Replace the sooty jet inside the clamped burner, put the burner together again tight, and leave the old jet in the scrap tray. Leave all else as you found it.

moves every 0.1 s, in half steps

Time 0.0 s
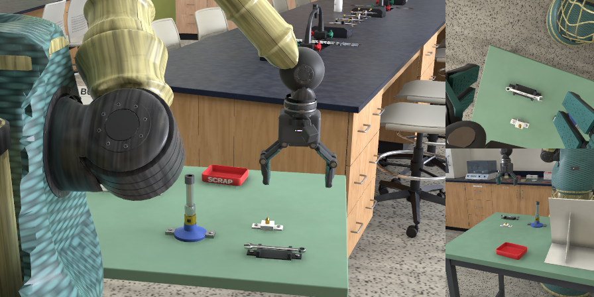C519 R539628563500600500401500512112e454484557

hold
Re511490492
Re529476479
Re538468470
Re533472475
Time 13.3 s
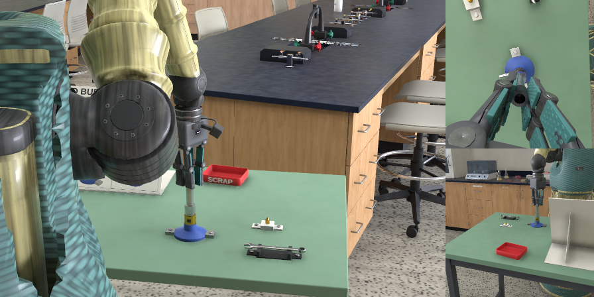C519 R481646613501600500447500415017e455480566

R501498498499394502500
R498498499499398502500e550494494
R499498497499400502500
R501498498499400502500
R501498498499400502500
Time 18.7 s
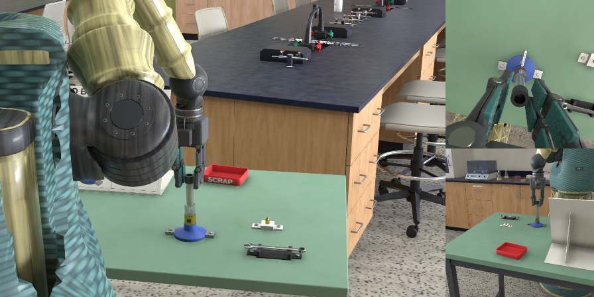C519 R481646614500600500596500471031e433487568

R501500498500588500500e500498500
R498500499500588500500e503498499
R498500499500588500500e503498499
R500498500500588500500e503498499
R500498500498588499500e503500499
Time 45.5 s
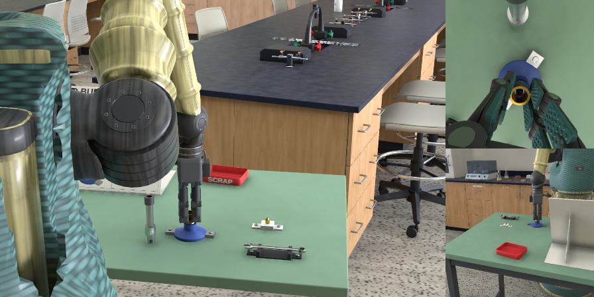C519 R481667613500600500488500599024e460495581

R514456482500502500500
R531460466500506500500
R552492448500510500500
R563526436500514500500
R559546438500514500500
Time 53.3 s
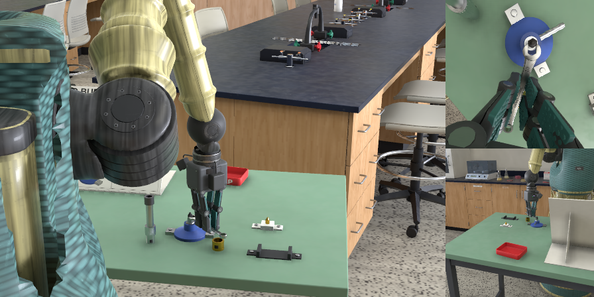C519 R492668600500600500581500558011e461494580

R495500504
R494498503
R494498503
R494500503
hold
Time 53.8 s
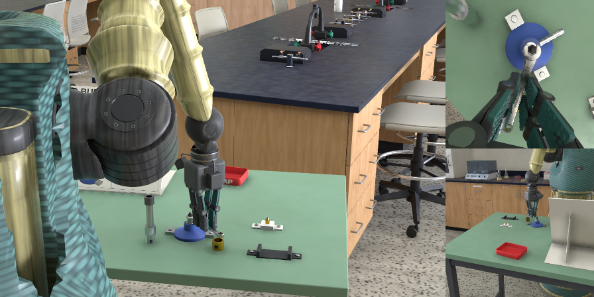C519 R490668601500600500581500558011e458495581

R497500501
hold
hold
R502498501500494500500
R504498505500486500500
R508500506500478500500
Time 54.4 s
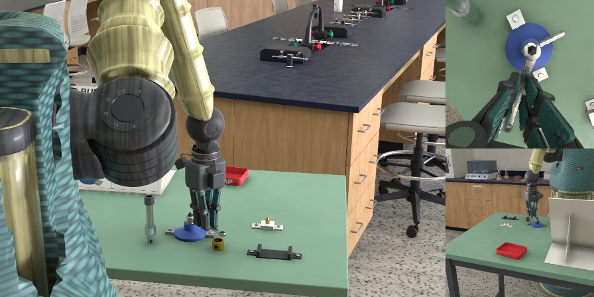C519 R491668602500600499577501564011e458495581

R509500509500474500500
R510500512501468498500
R511500514503464499500
R510500516503462499500
R510500516503462499500
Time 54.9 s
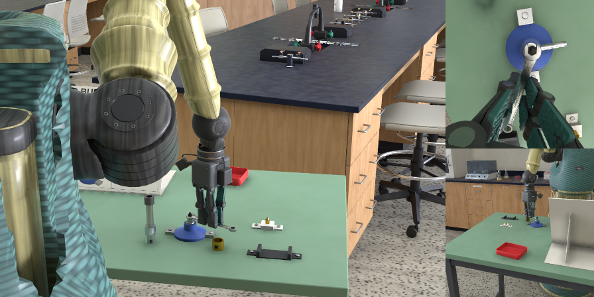C519 R494668606499600499554501584011e463495581

R507498517503464499500
R505498516501464498500
R503498515501470498500
R501500512502478501500
R501500507502486501500
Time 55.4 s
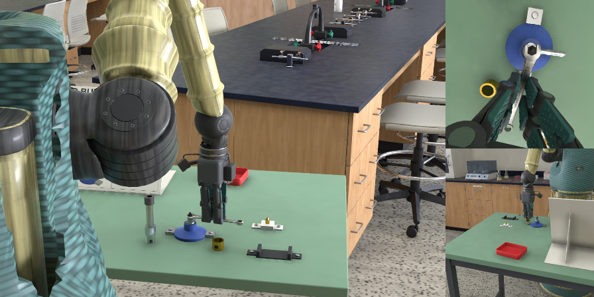C519 R496668609500600500529500596011e466496582

R499500502
hold
hold
hold
R504500500
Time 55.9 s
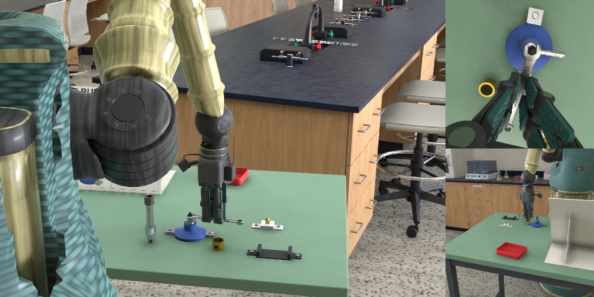C519 R496668609500600500528500596011e467495582

R513500500
R525498499
R535494498
R547492493
R555492481500498500500
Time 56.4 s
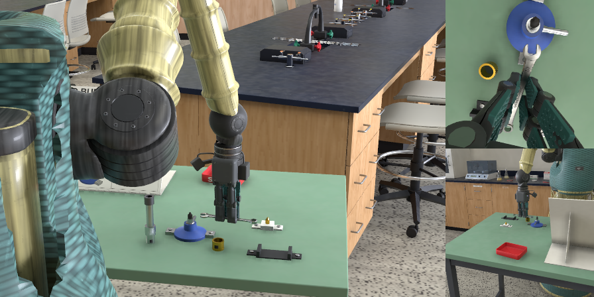C519 R505667608500600500528500596011e473495581

R567492462500494500500
R575494447500490500500
R574498435500490500500
R569504432500490500500
R557514442501492498500
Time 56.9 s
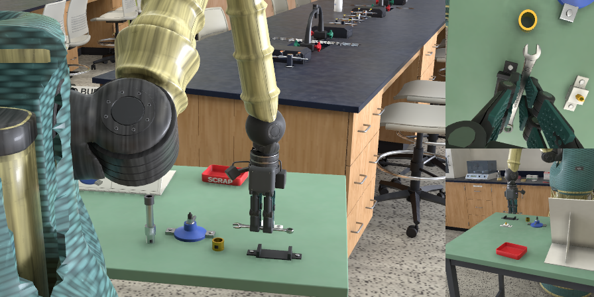C519 R525667592499600500519500598011e498492574

R542524454499494497500
R525530474498496499500
R510530489
R502522496
R500514500
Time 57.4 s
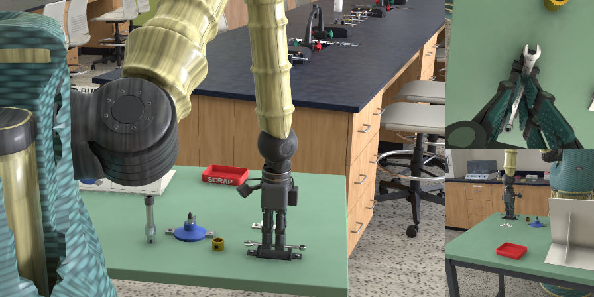C519 R530674587500600500517500599011e511497573

R497510501
R497508501
hold
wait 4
R498498499
hold
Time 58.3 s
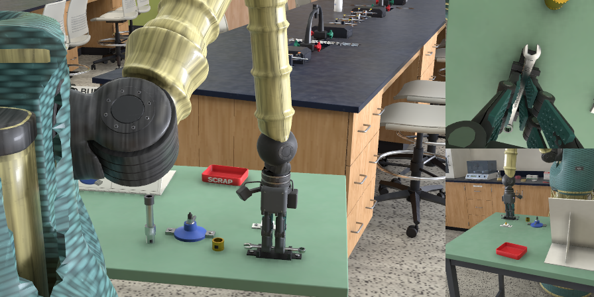C519 R530675587500600500517500599011e513499574

hold
R498500499500500500517
hold
hold
hold
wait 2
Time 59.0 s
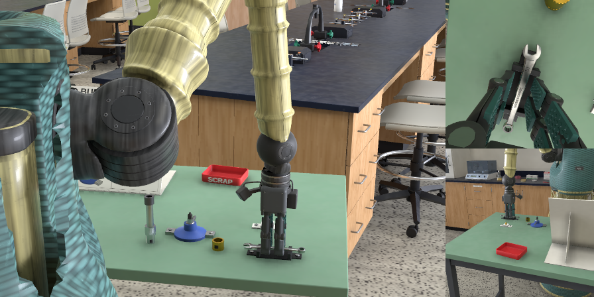C519 R530675587500600500517500599028e513499574

R497470501500504500492
R494444503500514500500
R478438509500542500500
R463450515500572500500
R457464523498584499500e385482517
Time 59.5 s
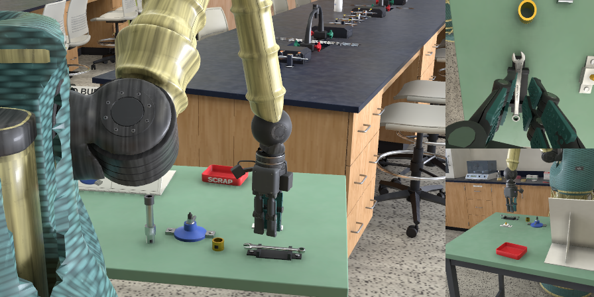C519 R525664589500600500547500588020e497489572

R453476525498588499500e377498524
R451484524500590500500e371510528
R449488525500590500500e368520529
R447494524500588500500e370528525
R448496527500588500500e374532518
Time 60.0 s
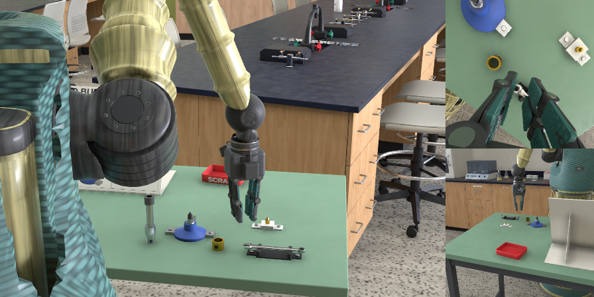C519 R511659596500600500598500522020e461493579

R449498525499590502500
R449496525499588502500
R451496524500584500500
R454496523500580500500e425522493
R455498522500578500500e459504488
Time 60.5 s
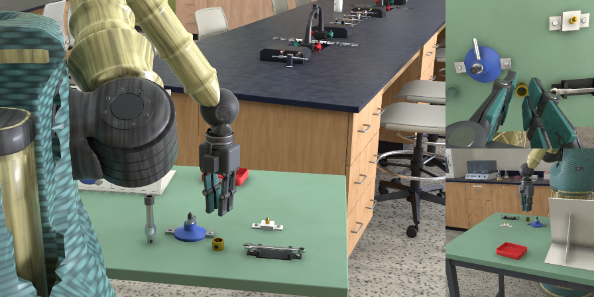C519 R497658604500600499582500443020e431502580

R457496523500576500500e483488485
R457496523500578500500e501480485
R453500521500578500500e506480488
R455502522500574500500e506484489
R458504521500566500500e504490493
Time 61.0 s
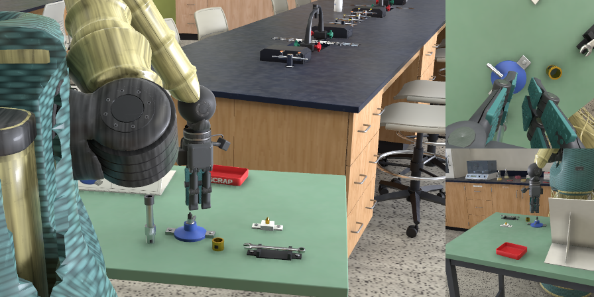C519 R485658610500600500523499403020e429498576

R463508519502552501500e502496496
R472512515502534501500e504500502
R479514510499518502500e508504506
R488514505e518500509
R496512503e523498507
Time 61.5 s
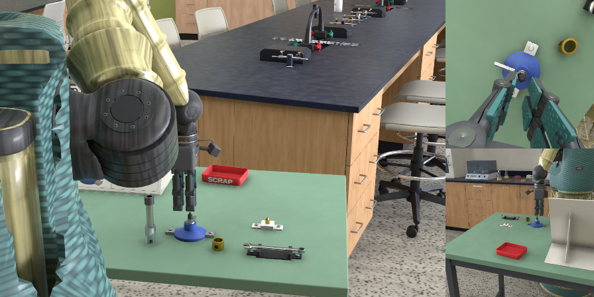C519 R478661614500600500494500400020e430499577

R500506500e516496504
Re506498501
hold
hold
hold
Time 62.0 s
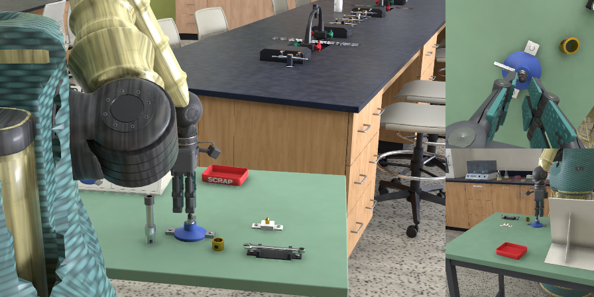C519 R478662614500600500494500400020e432498578

hold
R500502500
R501512498500498500500e528498508
R501524498501496498500e551498515
R500524500e540502514
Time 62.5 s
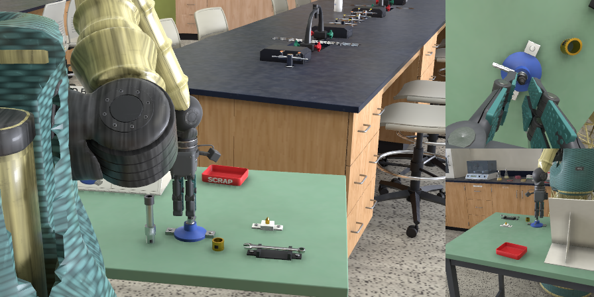C519 R478665613500600500495500400020e438498579

R500516500500498500500e520506510
hold
hold
R500498500500500500487
hold
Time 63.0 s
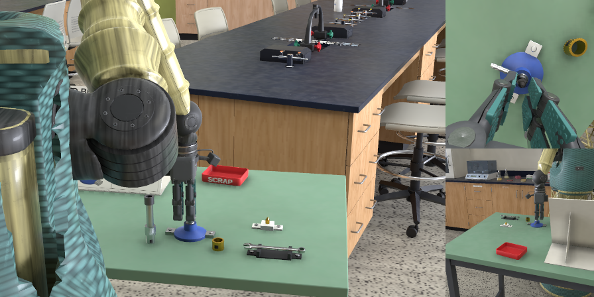C519 R478667613500600500496500400020e440499581

R500500500
hold
hold
R498500499500500500497
R498500499500500500497
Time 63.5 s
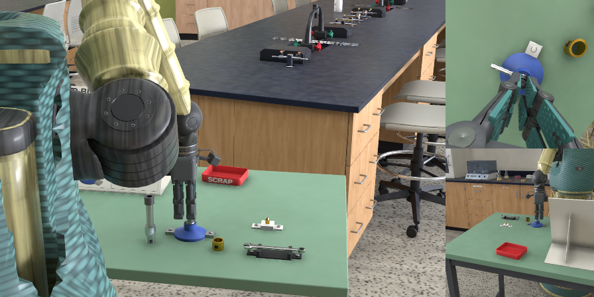C519 R478667614500600500496500400009e440499581

R500500500500500500497
hold
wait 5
R500500496500462500500
R502500492500420500500e565480500
R506500489500398500500e582478498
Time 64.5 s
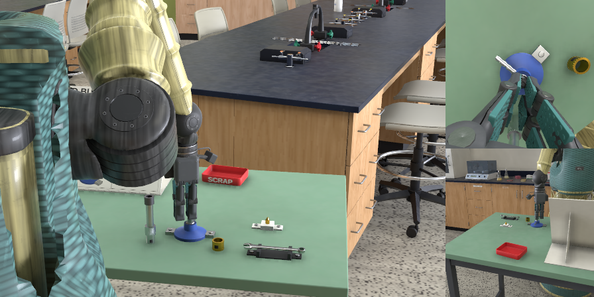C519 R478667612500600500536500407009e447497581

R507500490499388502500e581482497
R509500491500386500500e574486496
R510500494500386500500e569490497
R511500497500386500500e563494496
R510500498500388500500e555496497
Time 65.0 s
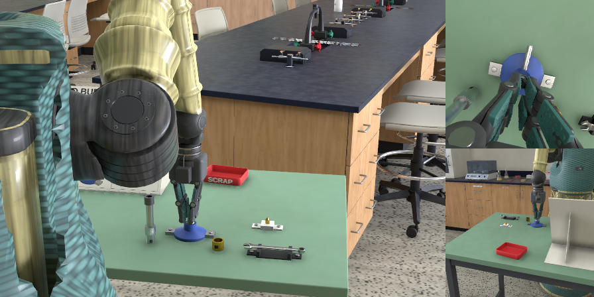C519 R481667610500600500599500489009e467493580

R511500501500394500500e537498499
R510500503500400500500e518500500
R507500504500404500500e506502501
R506500505501404498500e502502501
R505500507501402498500e499502502
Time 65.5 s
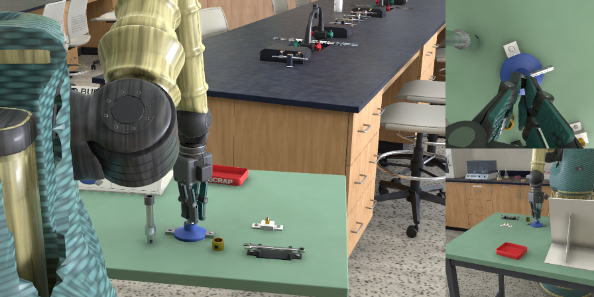C519 R483667611500600500565500576009e473493579

R504500509500400500500e499502502
R502500510500400500500e499502502
R500500509500400500500e496502503
R499500511502400501500e496502503
R495500509502402501500e496502503
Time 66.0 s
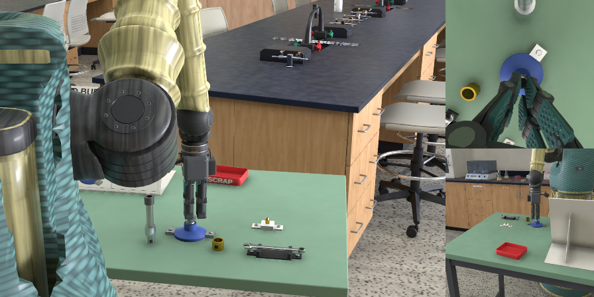C519 R484667614500600500475500597009e473494580

R494498508501402498500e495502502
R494498508500408500500e495502502
R493500505502422501500e497502501
R495500502502446501500
R497500501500476500500
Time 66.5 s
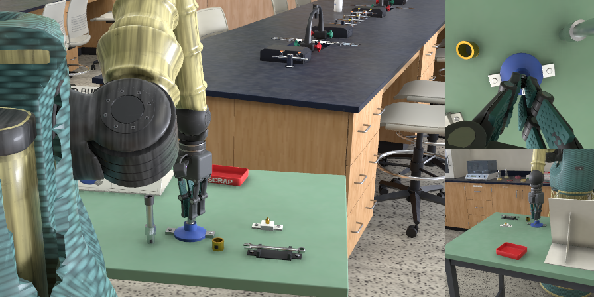C519 R483667616500600500419500558009e471494580

hold
hold
R498500499502500501510
hold
hold
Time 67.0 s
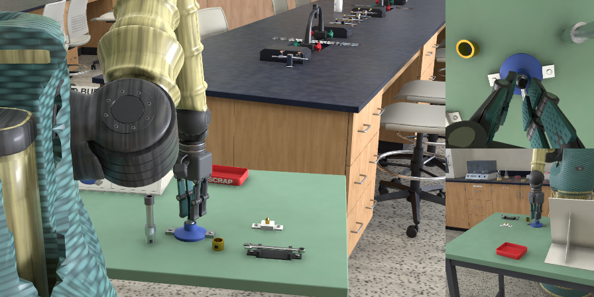C519 R483667616500600500418500557019e472494580

hold
R501498498500518500500
R505498496500554500500
R505500494500584500500
R504500493500600500500
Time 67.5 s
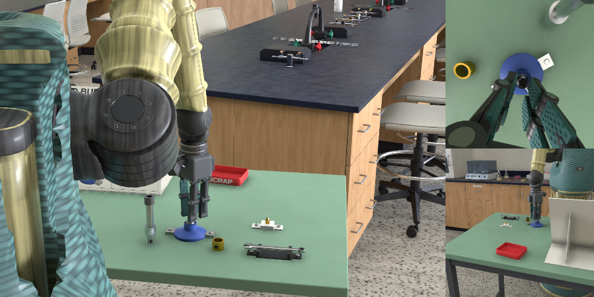C519 R484667615500600500453500588019e468494580

R501500489500606500500
R501500489499608502500
R499500488499610502500
R497500489498610499500
R494500490498608499500
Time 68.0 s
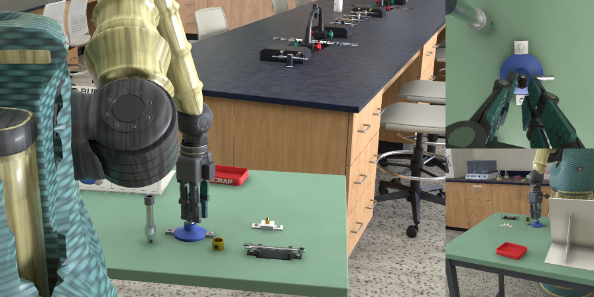C519 R483667612500600500554500584019e452497581

R491500491500608500500
R492500494500608500500
R491500495500608500500
R490500497500604500500
R489500499498594499500e462514496
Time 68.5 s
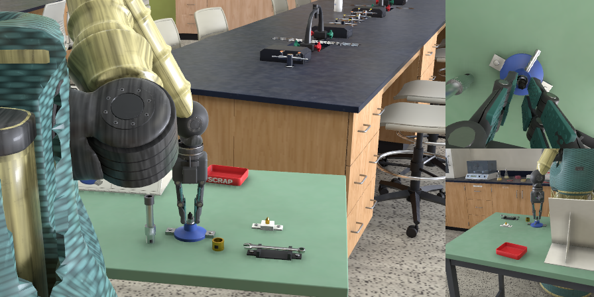C519 R481667611500600500600500498019e430504581

R491500500498586499500e481506497
R495500502500584500500e492500498
R494500503500584500500e503496499
R491500504500584500500e501498498
R495498506500584500500e501498498
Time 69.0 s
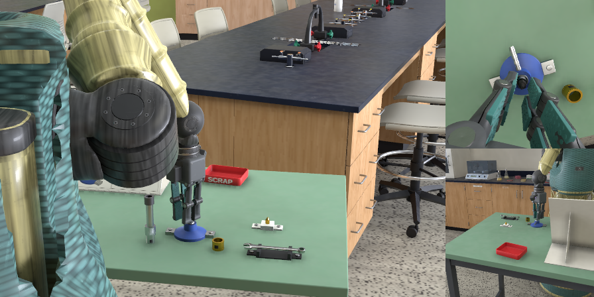C519 R479667611500600500567500425019e428504580

R496498507500584500500e504498500
R496500507500584500500e499500502
R496500507500584500500e502500501
R498500508500584500500e504500500
R500500509500584500500e499504502
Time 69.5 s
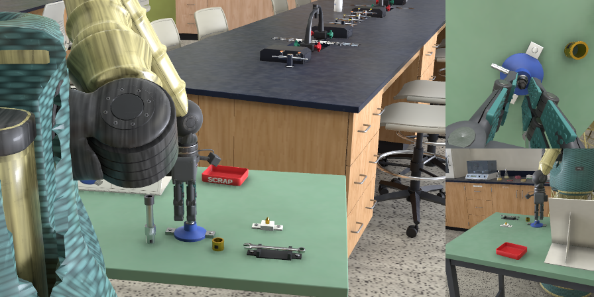C519 R478667614500600500491500400019e428504580

R501498507500584500500e501502503
R501498507500584500500e496506503
R503500506500584500500e496506503
R506500505500584500500e501506503
R506500505499576502500e516498504
